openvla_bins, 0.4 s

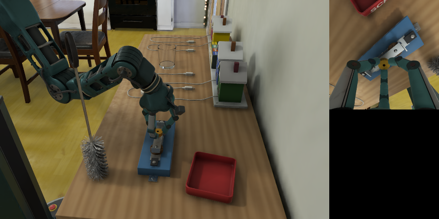R -21 64 806, 1 82 57, -97 13 -18, 23, tips 0 -20 151, 17 10 151, -17 10 151. Base. Camera 584, -1 -82 -57

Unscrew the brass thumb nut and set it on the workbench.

144 114 123 128 136 133 14 128 128 128 128 128 128 128 128 128 128 128 128
